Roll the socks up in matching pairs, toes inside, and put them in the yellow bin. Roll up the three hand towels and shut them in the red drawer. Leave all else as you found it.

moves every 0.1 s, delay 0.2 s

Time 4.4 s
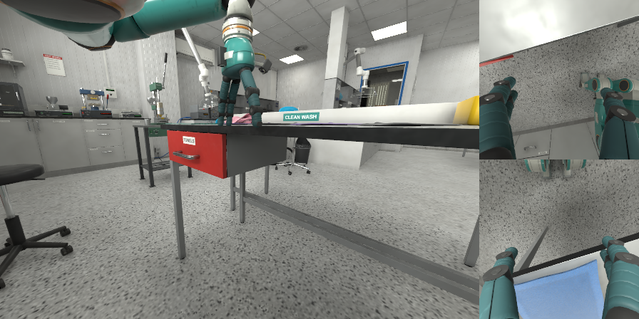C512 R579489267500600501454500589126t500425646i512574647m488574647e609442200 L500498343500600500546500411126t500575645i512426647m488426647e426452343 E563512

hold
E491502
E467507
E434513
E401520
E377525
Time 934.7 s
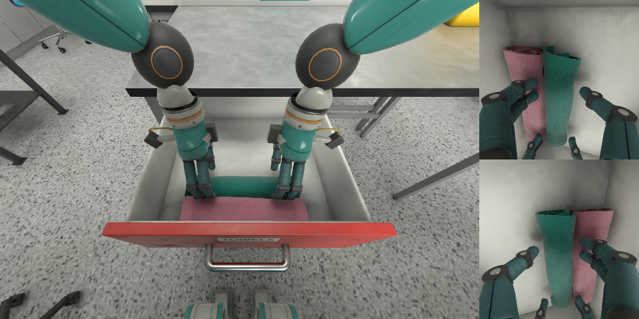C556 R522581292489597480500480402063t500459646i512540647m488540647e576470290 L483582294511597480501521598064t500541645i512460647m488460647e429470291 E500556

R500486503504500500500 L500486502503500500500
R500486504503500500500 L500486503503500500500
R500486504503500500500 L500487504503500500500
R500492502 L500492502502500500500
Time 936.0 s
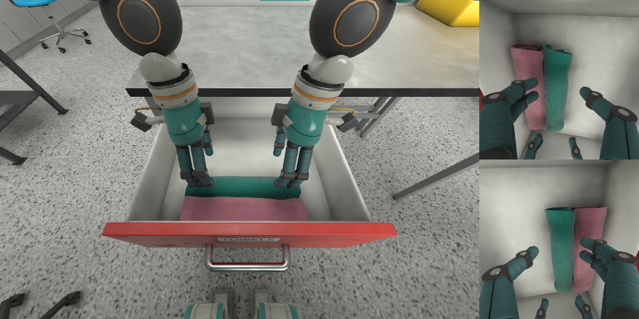C556 R522572294489599488500488401064t500459646i512540647m488540647e576457291 L483572296511599487501513599064t500541645i512460647m488460647e428459292 E500556

R499466520505500500500e502472496 L499465520505500501500
R499467522505500499500 L499467522505500500500
R499468525504500499500 L499468525504500500500
R499469528504500500500 L499469528504500500500
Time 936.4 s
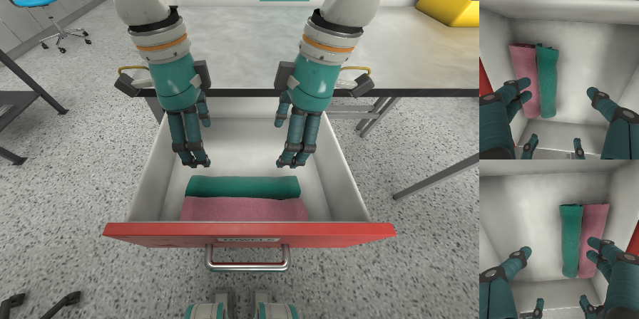C556 R522559301489599495500495400086t500448646i512551647m488551647e577446289 L483560302511599495501505600086t500552645i512449647m488449647e426447291 E500556

R499471531504500500500 L499471531504500500500e496486497
R499475531504500500500 L499475532504501500500e499490498
R499479533503500500500 L499480533503501500500e500496499
R499483535503500500500 L499484536503500500500e503501501
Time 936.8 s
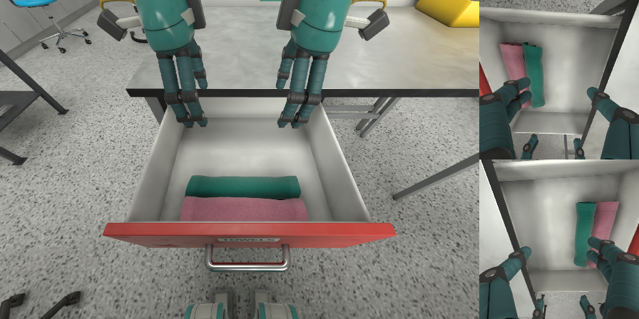C556 R521544314490599502500502400087t500447646i512551647m488551647e579440288 L483544316511599502501498600087t500553645i512448647m488449647e423440289 E500556

R499489537502500500500 L499489538503500500500e506506503
R499492538502500500500 L499491538e508509504
R500493532502500500500 L500493532502500500500
R500497522 L500498523
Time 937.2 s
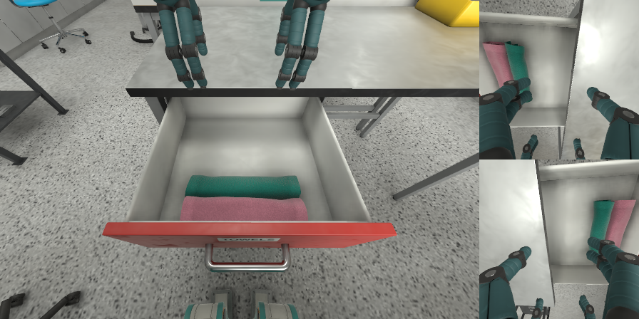C556 R521537329490599506500506400087t500447646i512551647m488551647e578440288 L482537331511599506501494600087t500553645i512448647m488449647e425440289 E500556

R500499512 L500499513
R500500504501500500500
hold
hold
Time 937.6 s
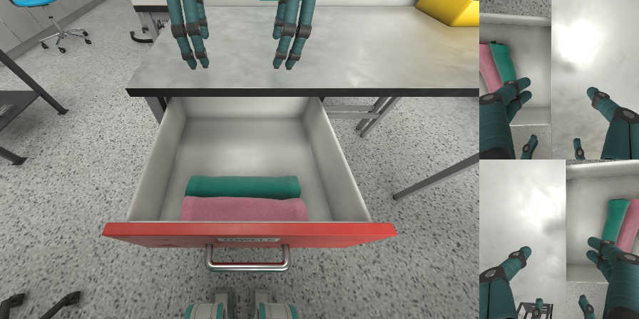C556 R521535340490599508500508400087t500447646i512551647m488551647e575443290 L482535342511599507501492600087t500553645i512448647m488449647e428444291 E500556

hold
B500499500
B500497500
B500496500
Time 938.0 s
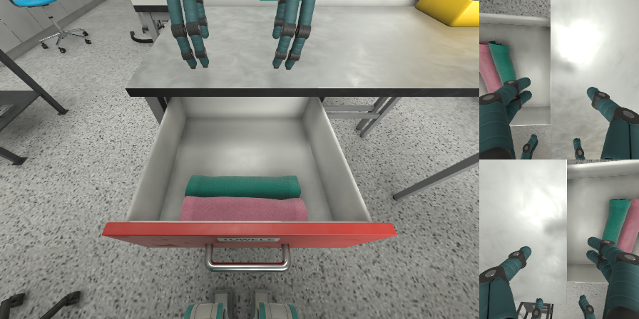C556 R521535340490599508500508400087t500447646i512551647m488551647e575443290 L482535342511599508501492600087t500553645i512448647m488448647e428444291 E500556

B500494500
B500492500
R500500500 B500491500
B500489500
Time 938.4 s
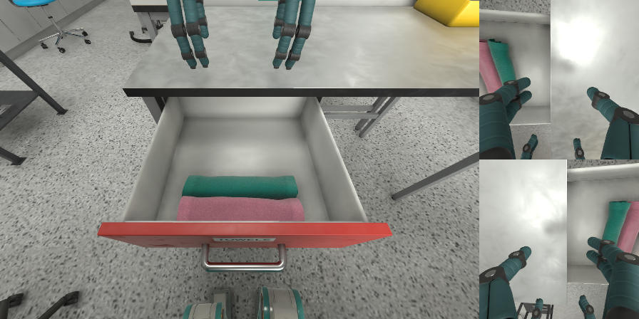C556 R521535340490599509500509400087t500447646i512551647m488551647e575443290 L482535342511599508501492600087t500553645i512448647m488448647e427444291 E500556

B500488500
B500486500
B500484500
B500482500
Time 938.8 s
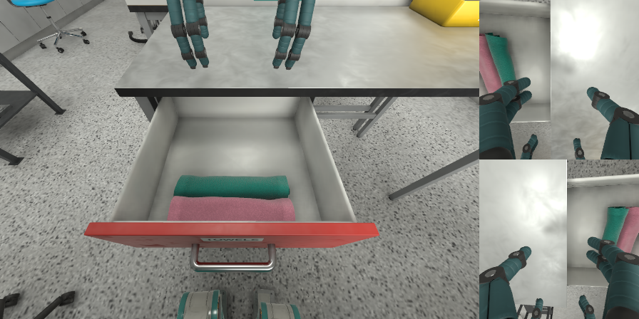C556 R521535340490599508500509400087t500447646i512551647m488551647e575443290 L482535342511599508501492600087t500553645i512448647m488448647e428444291 E500556

B500481500
B500480500
B500479500
B500477500
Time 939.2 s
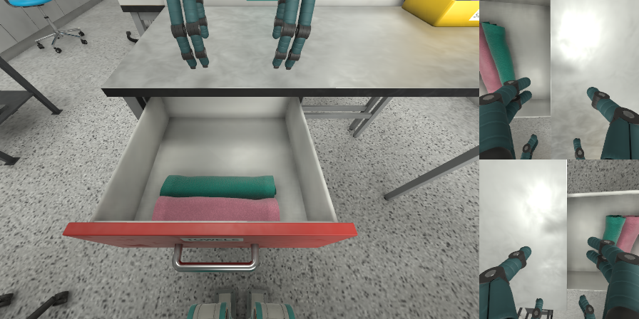C556 R521535340490599508500509400087t500447646i512551647m488551647e574443290 L482535342511599508501492600087t500553645i512448647m488448647e426444291 E500556

B500476500
B500474500
B500473500
B500471500
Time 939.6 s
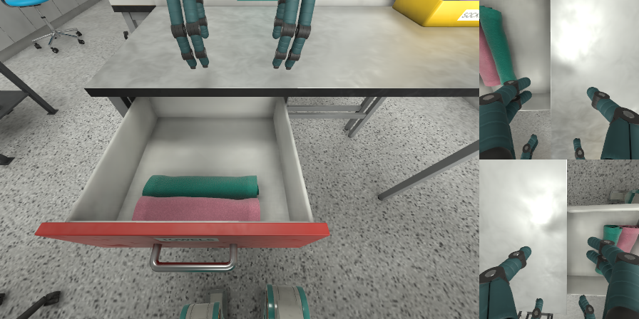C556 R521535340490599508500509400087t500447646i512551647m488551647e575443290 L482535342511599508501492600087t500553645i512448647m488448647e428444291 E500556

B500470500
B500469500
B500468500
B500468500
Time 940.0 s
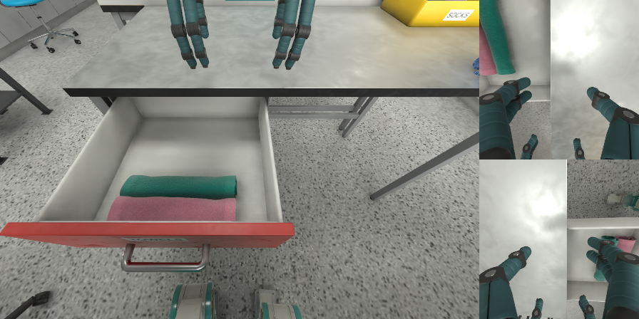C556 R521535340490599508500509400087t500447646i512551647m488551647e573443290 L482535342511599508501492600087t500553645i512448647m488448647e426444291 E500556

B500466500
B500465500
B500464499
B500464499
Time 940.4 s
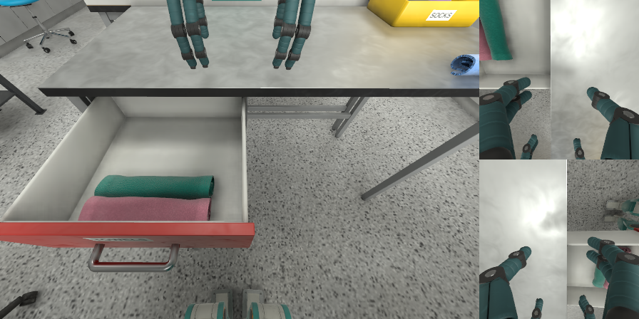C556 R521535340490599508500509400087t500447646i512551647m488551647e573443290 L482535342511599508501492600087t500553645i512448647m488448647e426444291 E500556

B500463500
B500463500
B499462500
B499461500
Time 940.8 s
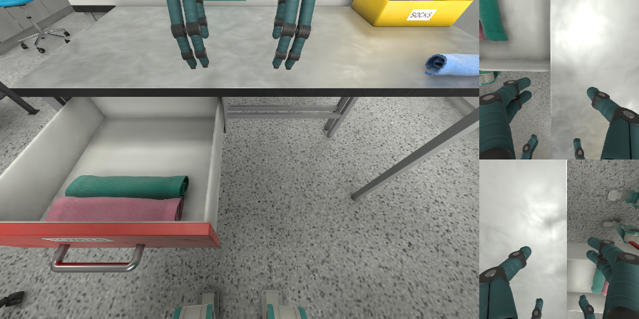C556 R521535340490599508500509400087t500447646i512551647m488551647e575443290 L482535342511599508501492600087t500553645i512448647m488449647e428444291 E500556

B500460500
B500459500
B500460500
B500460500
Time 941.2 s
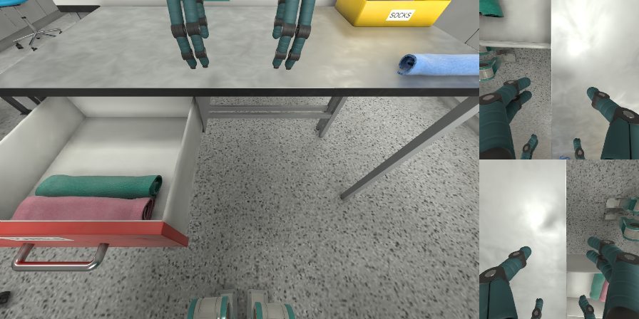C556 R521535340490599509500509400087t500447646i512551647m488551647e573443290 L482535342511599508501492600087t500553645i512448647m488448647e425444291 E500556

B500459500
B500459500
B500459500
B500459500
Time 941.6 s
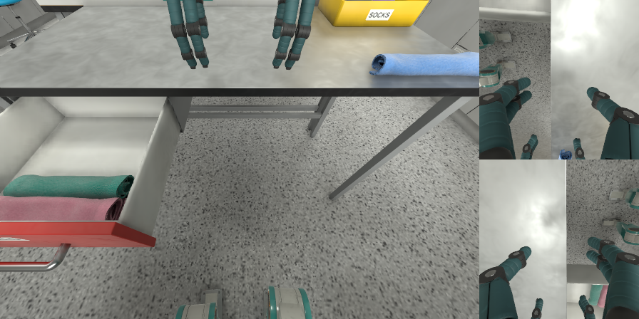C556 R521535340490599508500509400087t500447646i512551647m488551647e575443290 L482535342511599508501492600087t500553645i512448647m488448647e428444291 E500556

B500459500
B500460500
B500460500
B500460500
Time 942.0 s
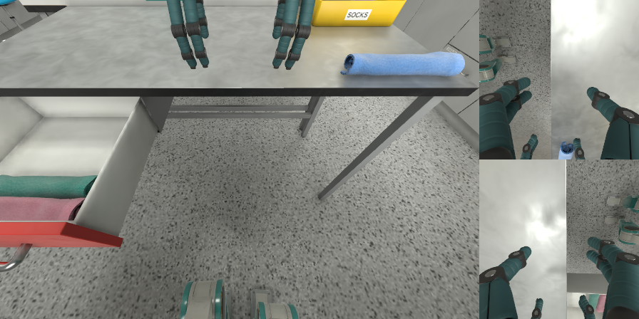C556 R521535340490599508500509400087t500447646i512551647m488551647e573443290 L482535342511599508501492600087t500553645i512448647m488449647e425444291 E500556

B500461500
B500461500
B500462500
B500462500
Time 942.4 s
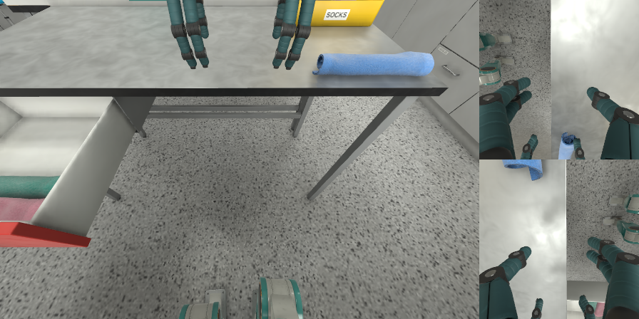C556 R521535340490599508500509400087t500447646i512551647m488551647e573443290 L482535342511599508501492600087t500553645i512448647m488448647e425444291 E500556

B500462500
B500464500
B500464500
B500465500
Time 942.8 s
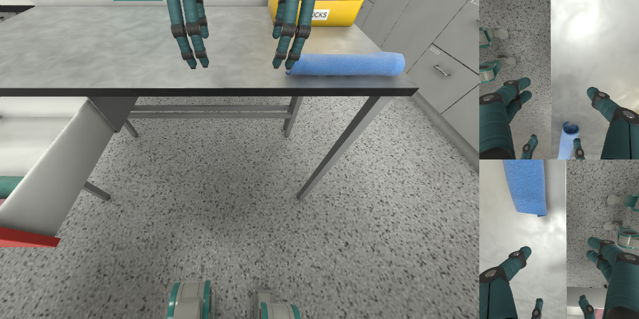C556 R521535340490599508500509400087t500447646i512551647m488551647e573443290 L482535342511599508501492600087t500553645i512448647m488449647e425444291 E500556

B500466500
B500467499
B500468499
B500469500
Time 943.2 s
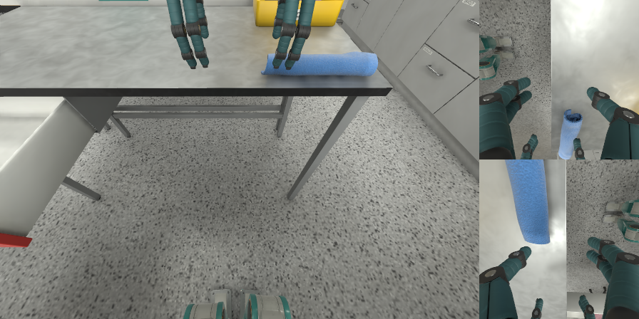C556 R521535340490599508500509400087t500447646i512551647m488551647e573443290 L482535342510599508501492600087t500553645i512448647m488449647e426444291 E500556

B500470500
B500471500
B500473500
B500474500
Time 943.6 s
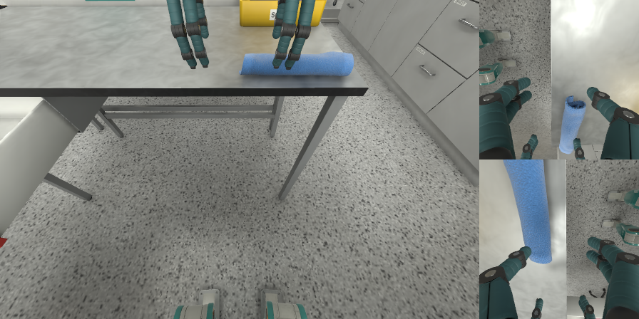C556 R521535340490599508500509400087t500447646i512551647m488551647e573443290 L482535342511599508501492600087t500553645i512448647m488448647e426444291 E500556

B500475500
B500476500
B500478500
B500480500
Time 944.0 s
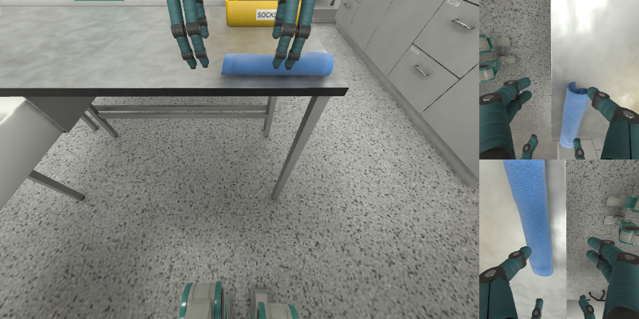C556 R521535340490599508500509400087t500447646i512551647m488551647e574443290 L482535342511599508501492600087t500553645i512448647m488448647e426444291 E500556

B500481500
B500482500
B500484500
B500486500
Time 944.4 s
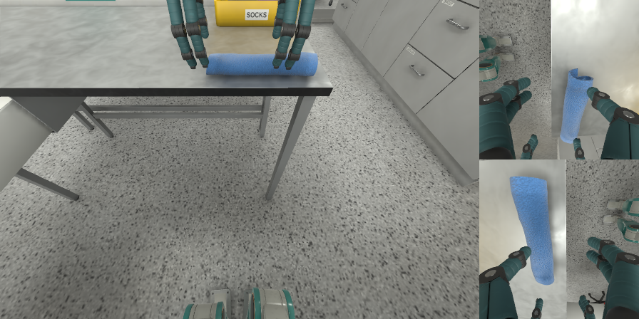C556 R521535340490599508500509400087t500447646i512551647m488551647e574443290 L482535342511599508501492600087t500553645i512448647m488448647e427444291 E500556

B500487500
B500489500
B500491500
B500492500
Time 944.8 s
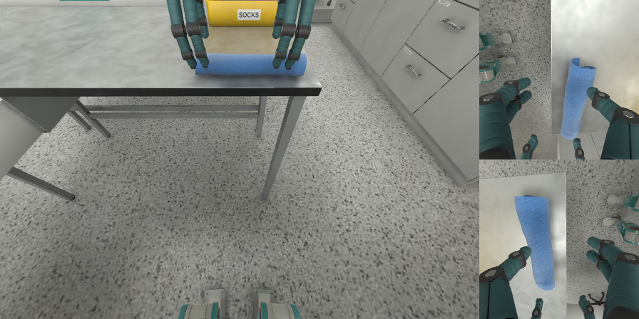C556 R521535340490599508500509400087t500447646i512551647m488551647e575443290 L482535342511599508501492600087t500553645i512448647m488448647e427444291 E500556

B500494500
B500496500
B500497500
hold
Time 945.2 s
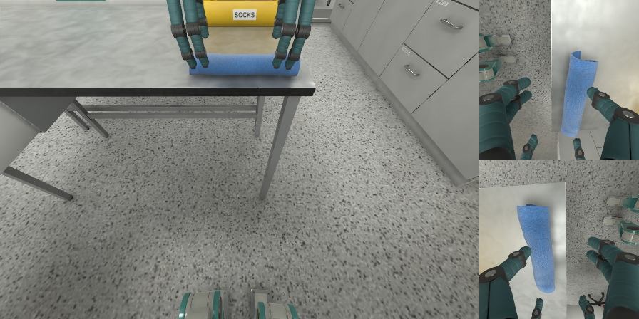C556 R521535340490599508500509400087t500447646i512551647m488551647e575443290 L482535342511599508501492600087t500553645i512448647m488448647e427444291 E500556

hold
hold
R500500504 L500500504
R502501509 L501501509
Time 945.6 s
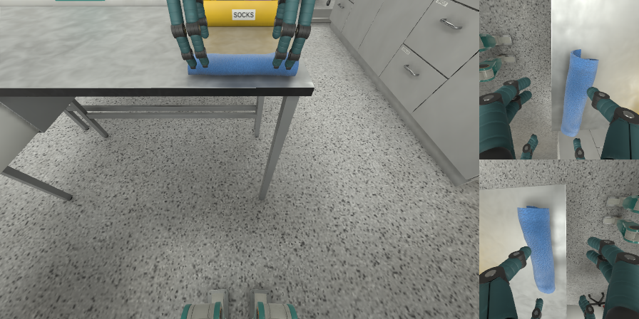C556 R521535340490599508500509400087t500447646i512551647m488551647e575443290 L482535342511599508501492600087t500553645i512448647m488448647e427444291 E500556

R503503513 L503502513
R503504515 L503504516
R502505515 L502505517501499500500
R502506515 L502506515
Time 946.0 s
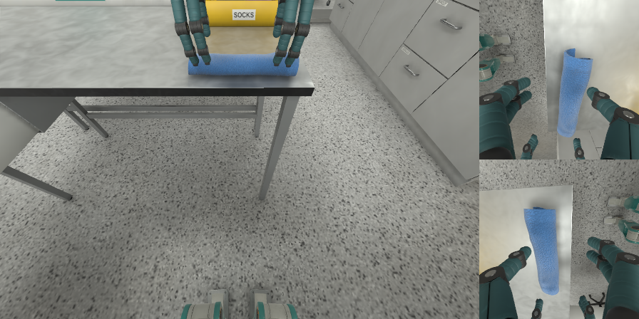C556 R521536344490599508500508400087t500447646i512551647m488551647e574446290 L483536346511599508501492600087t500553645i512448647m488448647e429446291 E500556

R502507512 L502507513
R502508510 L502508511
R502510509 L501510509
R501511508 L501511508
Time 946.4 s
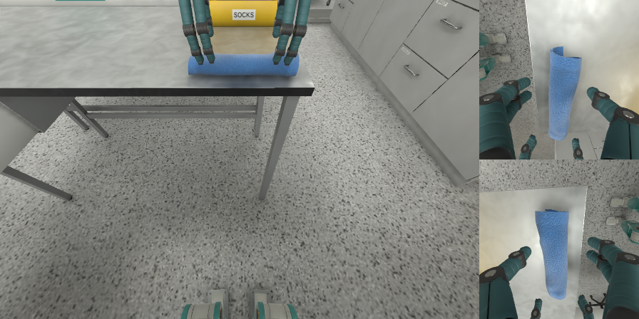C556 R522538350490599508500508400087t500447646i512551647m488551647e571451291 L483538352511599508501492600087t500553645i512448647m488448647e434452292 E500556

R500514506 L501514506
R500515505499500500500 L501515505500500500500
R500515503 L500516503499500500500
R501515501e494509500 L500515502
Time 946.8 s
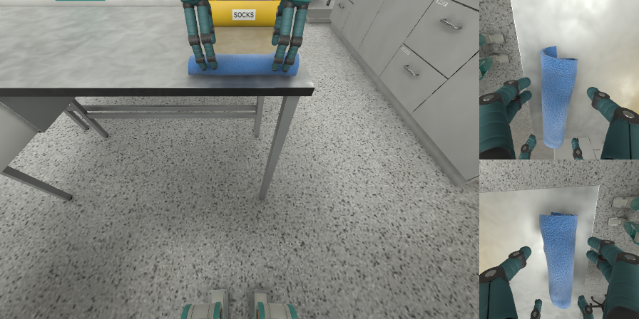C556 R523543353490599508500509400087t500447646i512551647m488551647e568457292 L484543355510599508501492600087t500553645i512448647m488448647e438458293 E500556

R500512500e495506500 L500512501
R500509500500500500500e497506500 L500508500
R500505500 L500505500
hold
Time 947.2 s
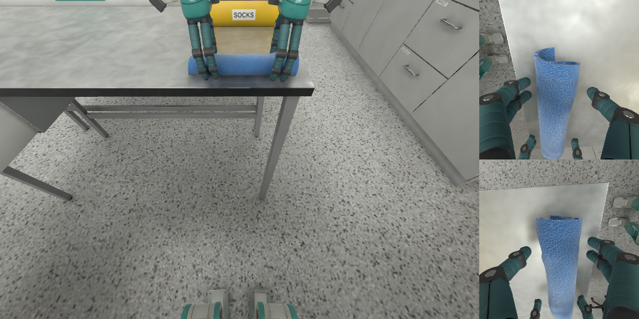C556 R523549354490599507500508400087t500447646i512551647m488551647e565461292 L484549356510599507501493600087t500553645i512448647m488448647e441464292 E500556

hold
hold
Rt500506500i500496500m500496500 Lt500492500i500504500m500504500
Rt500514500i500488500m500488500 Lt500484500i500512500m500512500
Rt500513500i500488500m500488500 Lt500486500i500512500m500512500
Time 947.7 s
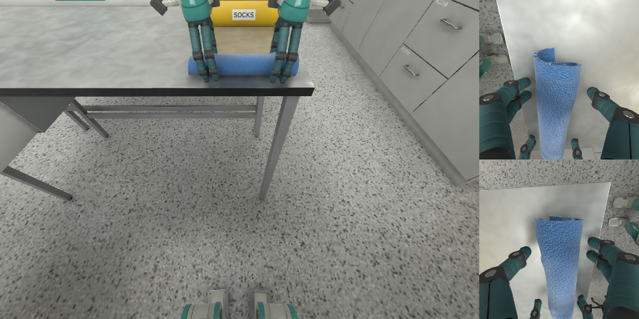C556 R523550354490599507500507400087t500447646i512551647m488551647e565462292 L484550356510599507501492600087t500553645i512448647m488448647e442465292 E500556

Rt500508500i500488500m500488500 L500500499t500493500i500512500m500512500
Rt500503500i500488500m500488500 Lt500498500i500512500m500512500
Rt500502500i500488500m500488500 Lt500494500i500512500m500512500
Rt500510500i500488500m500488500 Lt500489500i500512500m500512500
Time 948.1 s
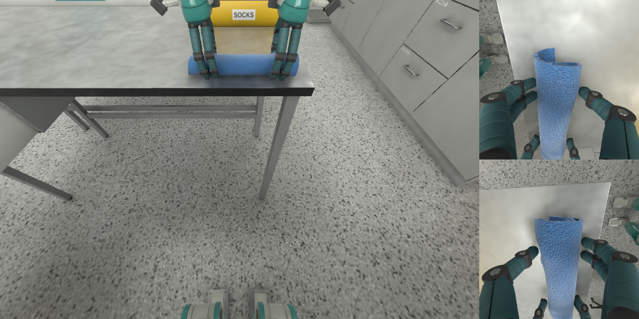C556 R523550354490599507500507400063t500460646i512540647m488540647e565462292 L484550356510599507501492600062t500539645i512460647m488460647e441465292 E500556

Rt500512500i500489500m500489500 Lt500488500i500511500m500511500
Rt500512500i500495500m500495500 Lt500489500i500505500m500505500
Rt500506500i500495500m500495500 Lt500495500i500505500m500505500
Rt500506500 Lt500499500i500501500m500501500
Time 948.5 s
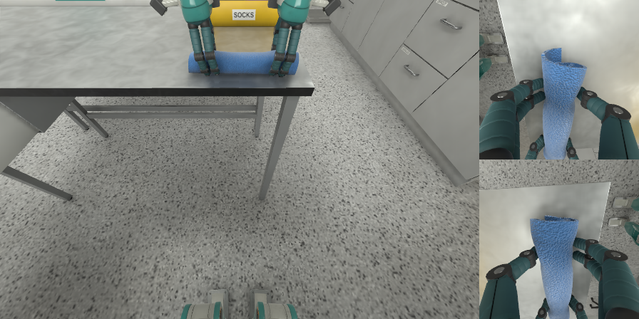C556 R523550354490599507500507400042t500467646i512527647m488527647e565462292 L484550356510599507501492600040t500530646i512473647m488473647e441465292 E500556

Rt500504498m500497499 Lt500497499i500504499m500504499
Rt500507498i500494499m500494499 Lt500493498i500506498m500506498
Rt500509497i500493498m500493498 Lt500492497i500507498m500507498
Rt500507498 Lt500494498
